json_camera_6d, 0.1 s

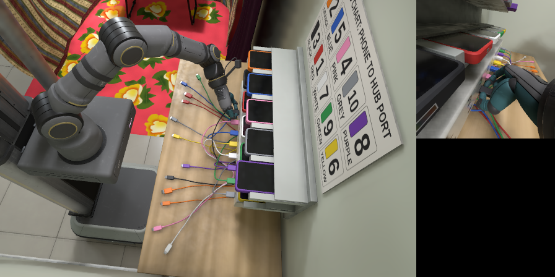R 101 -89 908, 55 47 69, -13 87 -48, 6, tips 13 26 90, 15 52 92, 5 37 53. Base. Camera 832, 4 -46 -89
{"arm": {"position": [0.101, -0.089, 0.908], "rotation": [0.825, -0.178, -0.537, -0.127, 0.867, -0.482], "gripper": 0.006, "thumb": [0.013, 0.026, 0.090], "index": [0.015, 0.052, 0.092], "middle": [0.005, 0.037, 0.053]}, "base": [0.000, 0.000, 0.000]}

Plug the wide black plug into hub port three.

{"arm": {"position": [0.101, -0.091, 0.906], "rotation": [0.826, -0.178, -0.535, -0.126, 0.867, -0.483], "gripper": 0.010, "thumb": [0.013, 0.023, 0.091], "index": [0.015, 0.054, 0.092], "middle": [0.005, 0.037, 0.053]}, "base": [0.000, 0.000, 0.000]}
